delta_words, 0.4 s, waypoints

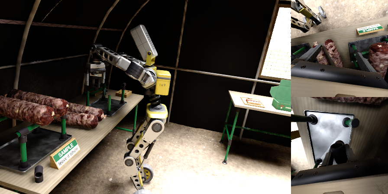R -379 515 1804, 0 100 0, -100 0 -4, 35. L -279 344 1293, 0 100 0, -64 0 -77, 110. Base. Camera 732, 3 30 95, 99 -11 0

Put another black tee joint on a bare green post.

R left 38 up 29 near 43 cw 18 close 9 B500500500
